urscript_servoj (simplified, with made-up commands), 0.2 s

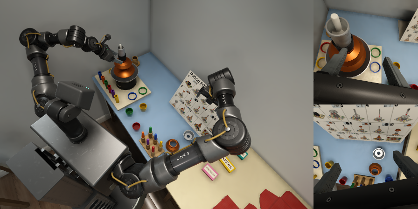R joints 131 33 -124 85 -68 33 145, 604 -298 1089, 17 16 -97, -3 -98 -17, 110. L joints 121 61 -97 124 -67 -6 -49, 554 312 1084, 63 -25 -74, -40 -92 -3, 76. Torso joints 665. Base. Camera -6 -375 1867, 46 30 -83, 60 -80 4
right: servoj([2.2868, 0.5846, -2.1674, 1.4880, -1.1908, 0.5741, 2.5224])
right: rq_move(0)
left: servoj([2.1058, 1.0657, -1.6994, 2.1570, -1.1641, -0.1001, -0.8622])
left: rq_move(79)
set_torso([0.665])
set_base([0.000, 0.000, 0.0000])

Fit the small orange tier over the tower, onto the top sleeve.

right: servoj([2.2879, 0.5836, -2.1672, 1.4875, -1.1917, 0.5749, 2.5228])
left: servoj([2.0822, 0.9712, -1.6782, 2.2231, -1.1593, -0.0591, -0.8261])
set_base([0.000, 0.000, 0.0002])
